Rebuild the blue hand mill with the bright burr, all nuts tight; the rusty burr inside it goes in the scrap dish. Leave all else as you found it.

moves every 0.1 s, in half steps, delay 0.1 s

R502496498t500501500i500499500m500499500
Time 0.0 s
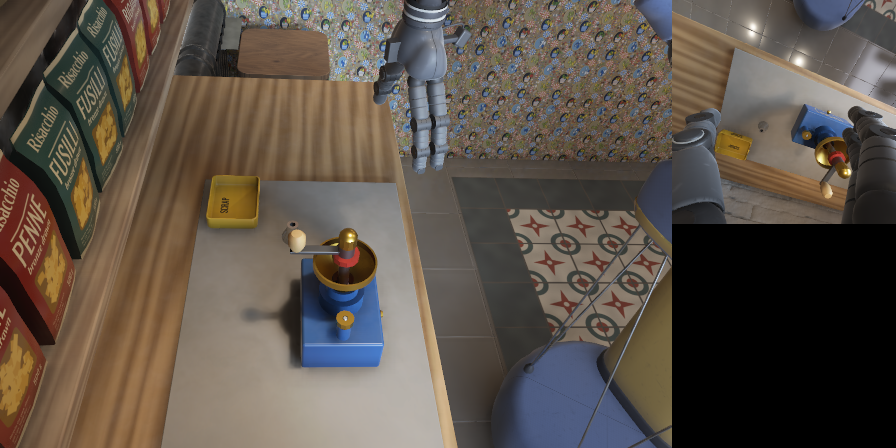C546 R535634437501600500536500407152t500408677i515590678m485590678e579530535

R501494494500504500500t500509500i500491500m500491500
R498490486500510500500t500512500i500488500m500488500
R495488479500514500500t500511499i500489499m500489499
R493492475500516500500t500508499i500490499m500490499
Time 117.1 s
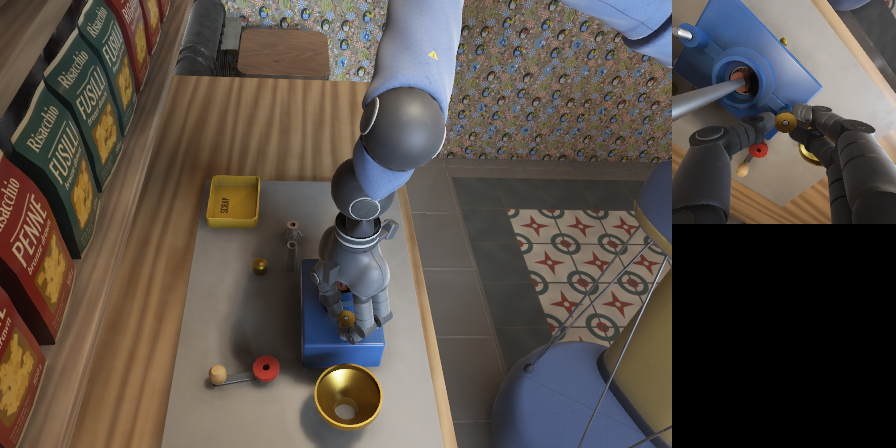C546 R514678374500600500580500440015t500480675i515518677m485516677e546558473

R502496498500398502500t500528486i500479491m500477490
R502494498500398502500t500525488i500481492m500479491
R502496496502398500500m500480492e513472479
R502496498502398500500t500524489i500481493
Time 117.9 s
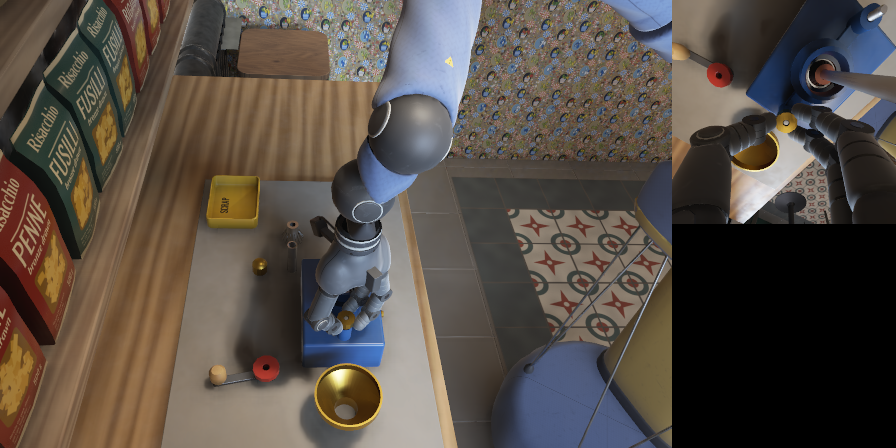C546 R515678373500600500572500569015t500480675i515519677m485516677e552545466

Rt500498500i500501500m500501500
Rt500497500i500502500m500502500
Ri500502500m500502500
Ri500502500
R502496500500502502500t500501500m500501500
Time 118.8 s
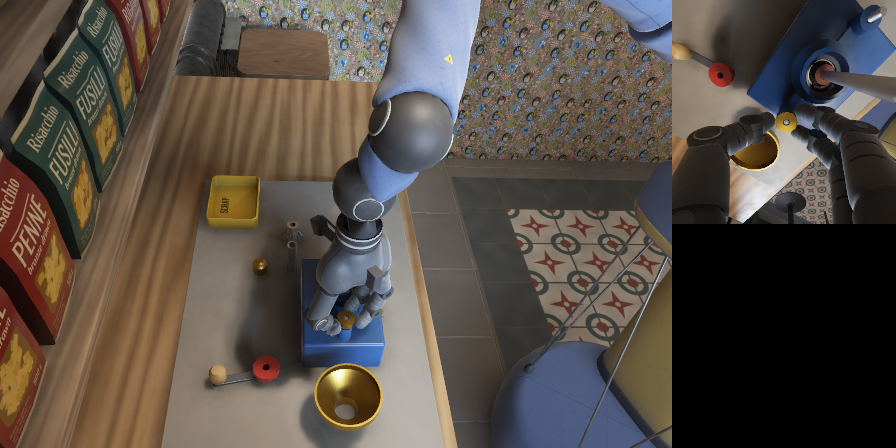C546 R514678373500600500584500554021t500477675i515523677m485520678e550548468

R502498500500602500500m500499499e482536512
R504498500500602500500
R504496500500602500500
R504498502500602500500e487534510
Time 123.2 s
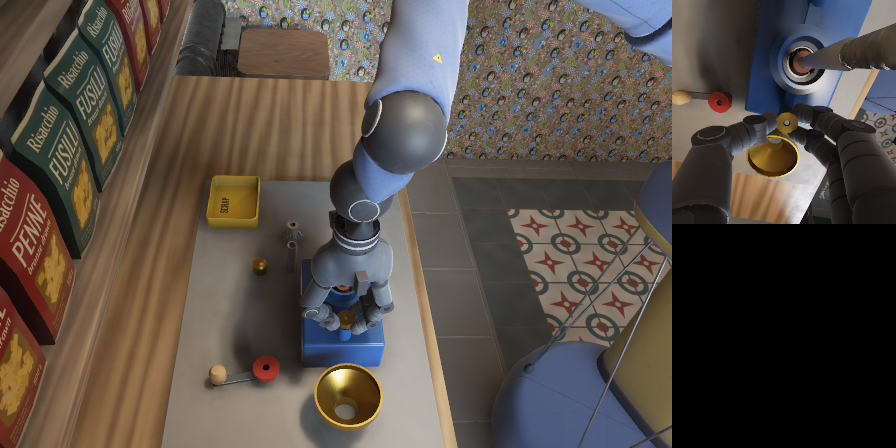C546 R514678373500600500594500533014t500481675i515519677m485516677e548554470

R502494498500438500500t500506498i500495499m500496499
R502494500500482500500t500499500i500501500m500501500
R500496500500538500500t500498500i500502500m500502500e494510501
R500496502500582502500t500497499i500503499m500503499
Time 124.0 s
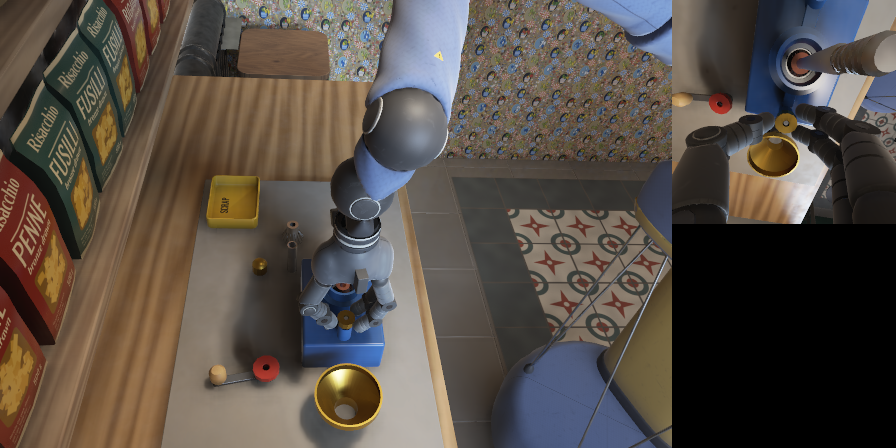C546 R514678373500600500600500504023t500477675i515523677m485521676e546557472

R504498500500602500500e487534508
R504498502500602500500t500498502i500502502m500502502
R504496500500602500500t500501502i500498502m500499502
R504496500500602500500t500502501i500497501e488532503
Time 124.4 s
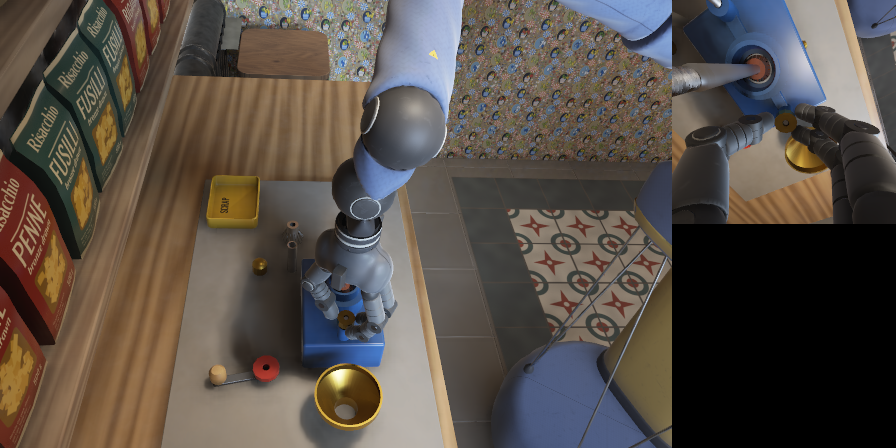C546 R515678374500600500582500443023t500476675i515523677m485521677e544561474

R504498500500576498500t500501500i500499500m500499500
R502498498500536500500t500518493i500486495m500487495
R502498498500484500500t500531485i500476490m500476490
R502496498500436500500t500534482i500473488m500473488e505484491
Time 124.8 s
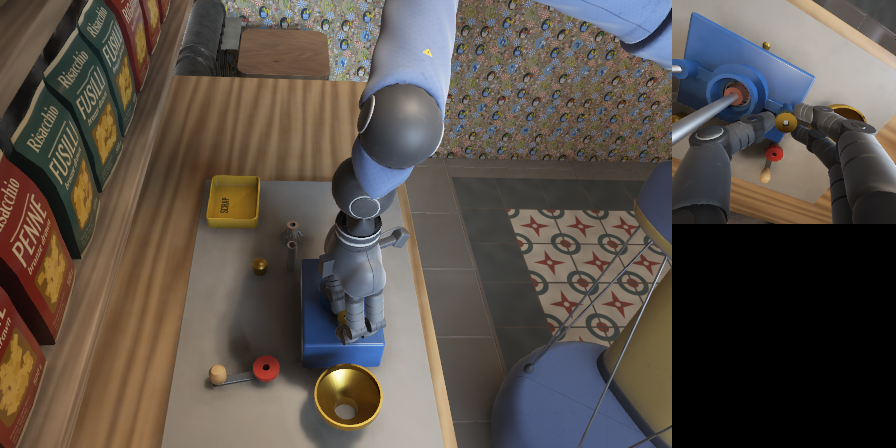C546 R515678374500600500543500410018t500479676i515520678m485519677e543566475

R502496496500406500500t500529485i500477490m500478491
R502494496500398502500t500526487i500479491m500480492
R502494496500398502500t500523490i500482493m500483494e510474485
R502496496502398502500t500522490
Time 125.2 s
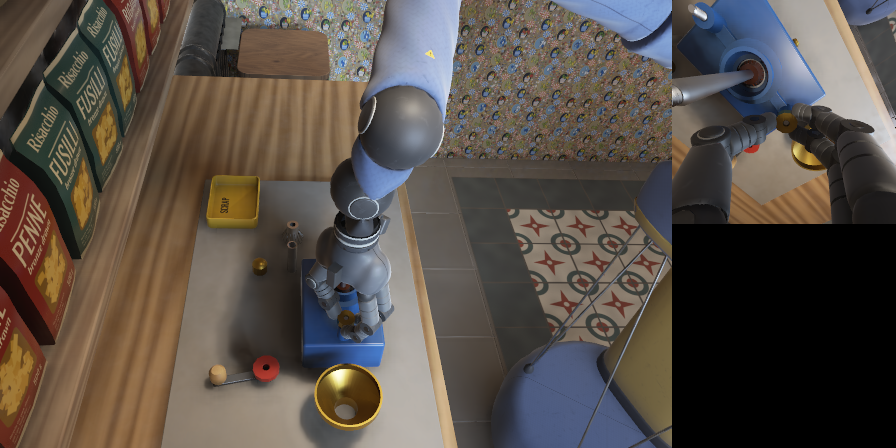C546 R514678374500600500585500447015t500481675i515519677m485517677e544562474

R502496496502396502500t500520491i500484494m500485494
R502496496500396500500t500519492i500485494m500486494e512472483
R502496496500398500500t500517493i500486495m500487495
R504496497500398502500
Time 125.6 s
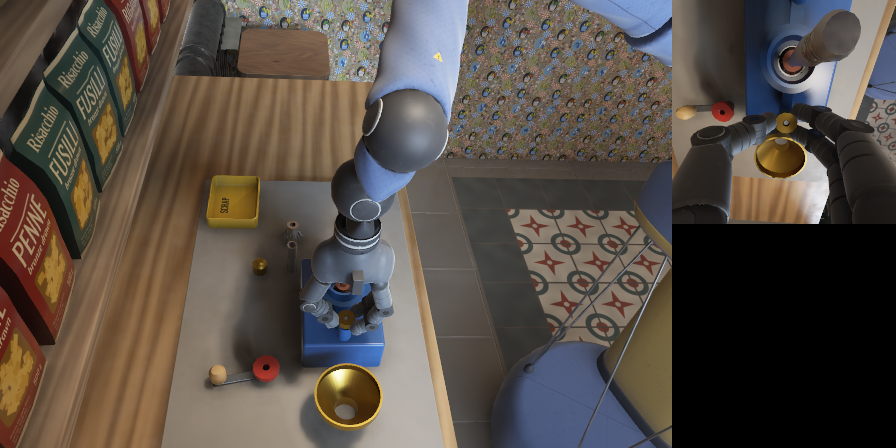C546 R514678373500600500598500518015t500480676i515519678m485517677e547555471

R504496497500408502500t500512496i500490497m500491497
R502496498500444500500t500504499i500497499m500497499
R502496498500480500500t500499500i500501500m500501500
Rt500498500i500502500m500502500
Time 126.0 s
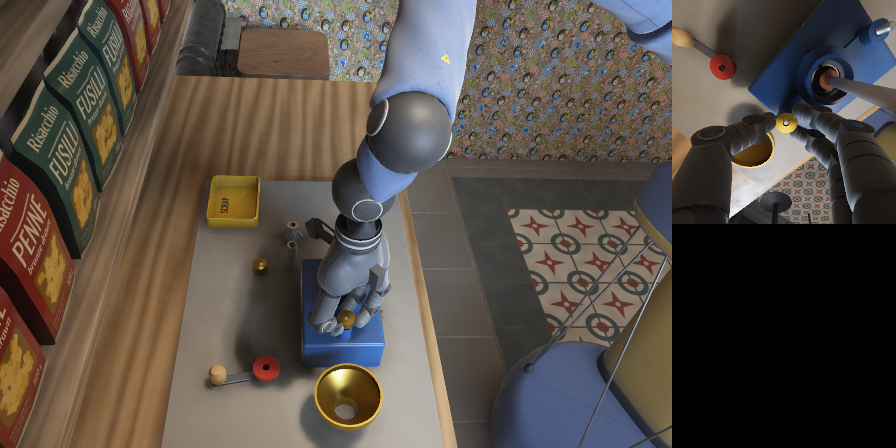C546 R515678373500600500570500571017t500480676i515520678m485518678e549550469

Rt500497500i500503500m500503500
hold
Rm500502499
R502498498500508500500m500501500e499502496
R502498500500544500500t500499500i500501500m500502500e494514501
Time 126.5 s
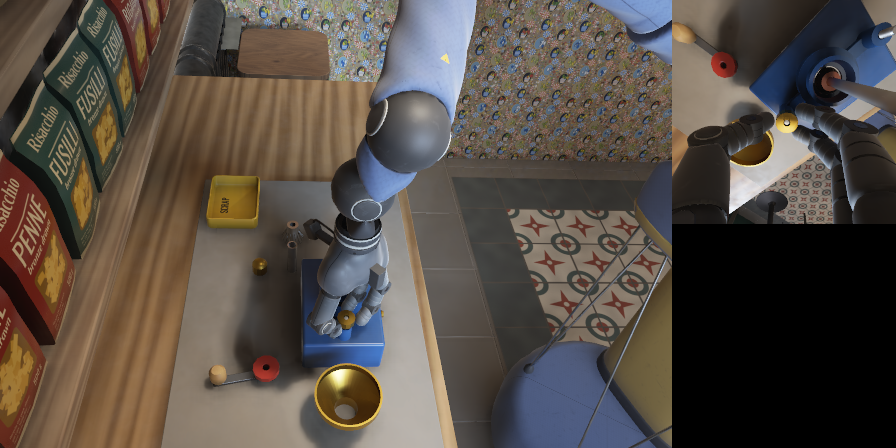C546 R515677373500600500570500572024t500476676i515523678m485522678e549550469

R502498500500582500500t500498500
R502498502500600500500i500501500m500502501
R502498502500602500500t500498500i500501500e483536510
R502498500500602500500
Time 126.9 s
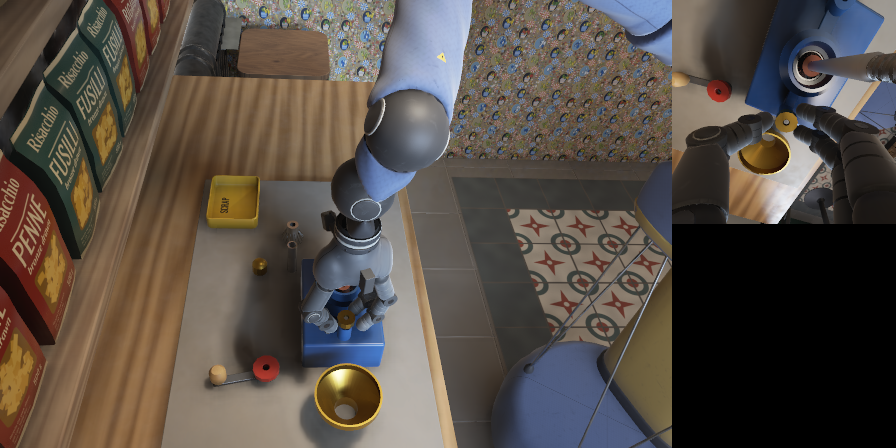C546 R514678373500600500595500531027t500475676i515524678m485524678e547554471

R504498500500602500500
R504498502500602500500e487534508
R504498502500602500500t500501500i500498500m500498500
R504496500500602500500t500504500i500495500m500494500
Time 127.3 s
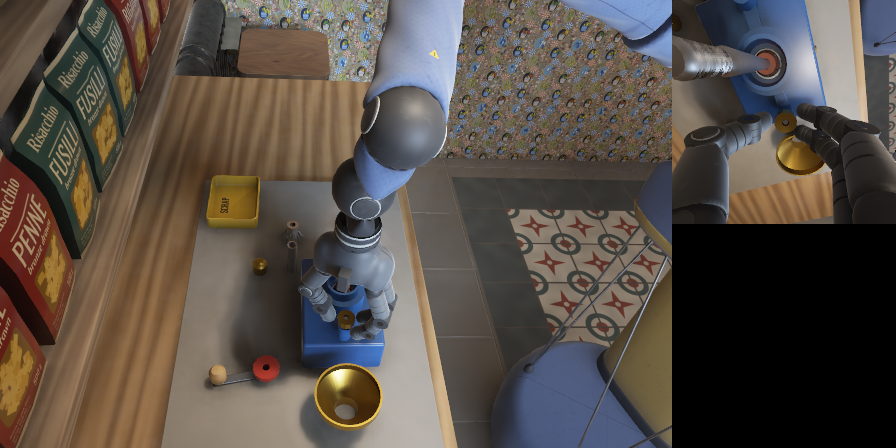C546 R514678374500600500591500459029t500474676i515525678m485525678e545560474

R504496499500600498500i500495500e489530505
R504498500500576498500t500504501i500496500
R502498500500536500500t500504499i500496499m500496499
R502498498500484500500t500517493i500487495m500487495
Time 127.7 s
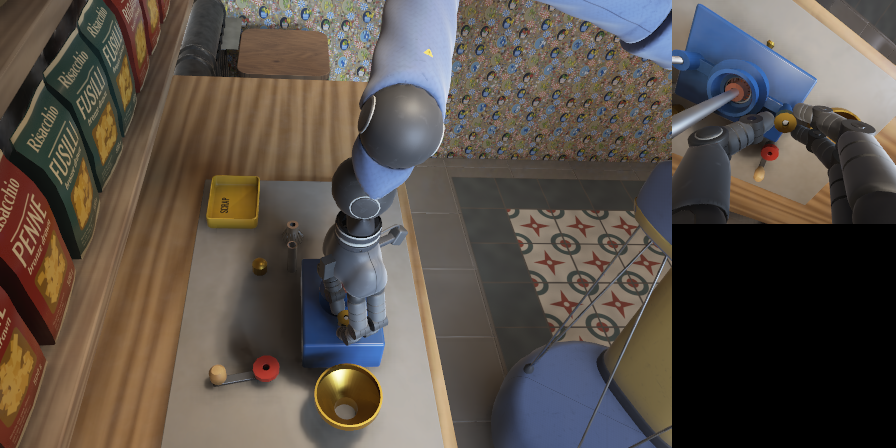C546 R515678374500600500543500410020t500477677i515520678m485519678e543566476

R502496498500436500500t500527486i500479490m500478490
R502496496500406502500t500521490i500484493m500484493e508476487
R502496496502398502500t500520491i500484494m500485494
R502494496502398502500t500522490i500482493m500483493
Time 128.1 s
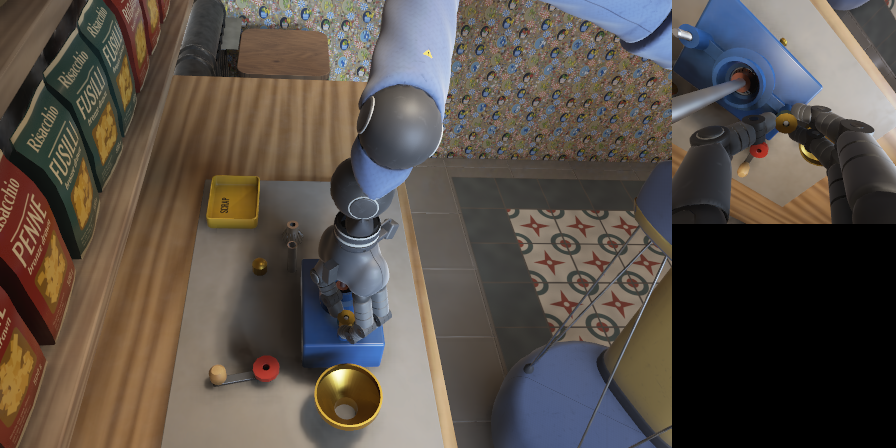C546 R514678374500600500574500432015t500480675i515518677m485516677e544563475

R502494496500398500500t500524489i500481493m500482493e510474485
R502494496500398500500
R502494496500398500500
R502494496500398502500t500523490m500483493e512474483
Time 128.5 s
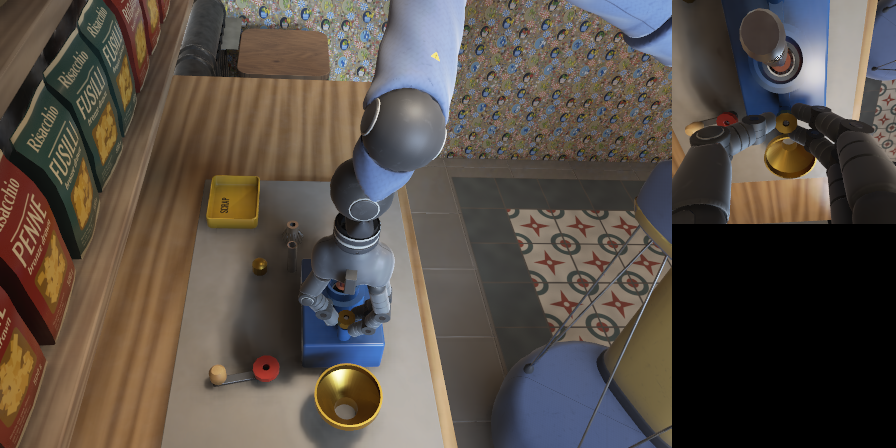C546 R514678373500600500600500509015t500480675i515518677m485516677e547555471

R502496496500398502500t500522491i500482493m500484494
R504494497500406502500t500515494i500487496m500488496
R502496496500442500500t500505498i500496499m500496499
R502496498500488500500t500499500i500501500m500501500e502496496
